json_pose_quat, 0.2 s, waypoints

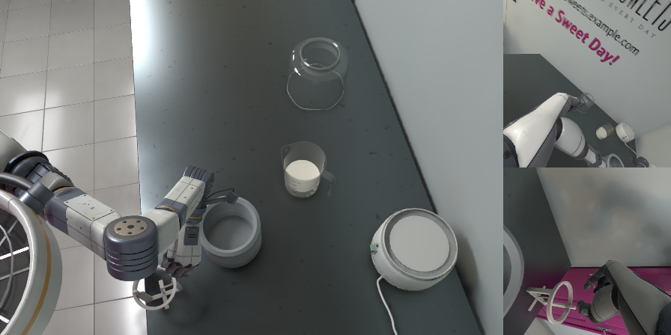R 105 -409 1113, -53 34 -77, -61 -79 7, 12, tips 15 28 124, 15 65 125, 6 44 74, -10 40 66, -22 39 59. L 393 83 1483, -8 -92 -38, -99 4 13, 96, tips 15 12 123, 21 -106 124, 4 -106 125, -13 -107 122, -28 -104 102. Camera 45 -730 2080, 34 29 -89, 58 -81 -5
{"right": {"position": [0.105, -0.409, 1.113], "rotation": [0.077, -0.888, 0.315, 0.327], "gripper": 0.012, "thumb": [0.015, 0.028, 0.124], "index": [0.015, 0.065, 0.125], "middle": [0.006, 0.044, 0.074], "ring": [-0.010, 0.040, 0.066], "little": [-0.022, 0.039, 0.059]}, "left": {"position": [0.393, 0.083, 1.483], "rotation": [0.437, 0.602, -0.572, 0.345], "gripper": 0.096, "thumb": [0.015, 0.012, 0.123], "index": [0.021, -0.106, 0.124], "middle": [0.004, -0.106, 0.125], "ring": [-0.013, -0.107, 0.122], "little": [-0.028, -0.104, 0.102]}}

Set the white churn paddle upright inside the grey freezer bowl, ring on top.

{"right": {"position": [0.069, -0.384, 1.099], "rotation": [0.080, -0.872, 0.312, 0.368], "index": [0.015, 0.066, 0.126], "little": [-0.021, 0.039, 0.058]}, "left": {"position": [0.393, 0.083, 1.482]}}
